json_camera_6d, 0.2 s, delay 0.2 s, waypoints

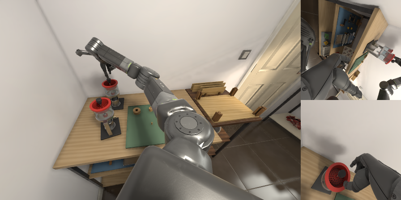R -292 -180 705, 0 76 65, -5 -65 76, 32, tips 15 14 124, 15 79 126, 6 43 74, -10 40 66, -21 39 59. L -259 406 340, 45 -83 33, 8 -33 -94, 96, tips 15 12 123, 21 -106 124, 4 -106 125, -13 -107 122, -28 -104 102. Base. Head -63 41. Camera 1480, 0 -76 -65
{"right": {"position": [-0.292, -0.180, 0.705], "rotation": [-0.999, 0.036, -0.036, -0.051, -0.653, 0.755], "gripper": 0.032, "thumb": [0.015, 0.014, 0.124], "index": [0.015, 0.079, 0.126], "middle": [0.006, 0.043, 0.074], "ring": [-0.010, 0.040, 0.066], "little": [-0.021, 0.039, 0.059]}, "left": {"position": [-0.259, 0.406, 0.340], "rotation": [-0.887, -0.454, 0.081, 0.082, -0.329, -0.941], "gripper": 0.096, "thumb": [0.015, 0.012, 0.123], "index": [0.021, -0.106, 0.124], "middle": [0.004, -0.106, 0.125], "ring": [-0.013, -0.107, 0.122], "little": [-0.028, -0.104, 0.102]}, "base": [0.000, 0.000, 0.000], "head": [-1.097, 0.707]}

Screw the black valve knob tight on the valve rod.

{"right": {"position": [-0.205, -0.205, 0.703], "rotation": [-0.999, 0.035, -0.040, -0.053, -0.649, 0.759], "gripper": 0.032, "thumb": [0.015, 0.015, 0.124], "index": [0.015, 0.079, 0.126], "middle": [0.006, 0.043, 0.074], "ring": [-0.010, 0.040, 0.065], "little": [-0.021, 0.039, 0.059]}, "left": {"position": [-0.259, 0.406, 0.340], "rotation": [-0.885, -0.458, 0.080, 0.084, -0.329, -0.941], "gripper": 0.096, "thumb": [0.015, 0.012, 0.123], "index": [0.021, -0.106, 0.124], "middle": [0.004, -0.106, 0.125], "ring": [-0.013, -0.107, 0.122], "little": [-0.028, -0.104, 0.102]}, "base": [0.000, 0.000, 0.000], "head": [-1.092, 0.708]}
